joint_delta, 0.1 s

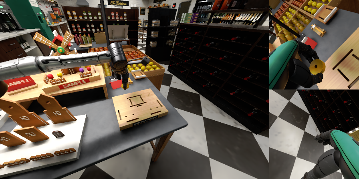R joints 85 135 -44 132 97 -80 43, 278 -487 293, 1 0 -100, 78 -62 1, 96, tips 15 -12 123, 21 106 124, 4 106 125, -13 107 122, -28 104 102. L joints 109 26 -94 97 63 -78 75, 572 12 150, 0 1 -100, -100 -1 0, 31, tips 16 -22 124, 24 -68 125, 6 -68 125, -10 -43 56, -22 -42 51. Torso joints 209. Base. Head -4 30. Camera 164 -7 448, 77 -7 -63, -8 -100 1

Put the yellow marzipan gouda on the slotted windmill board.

R500500501499501499499500 L479385488399481512525485t501489498i499506499m500504498r500501500l501500500
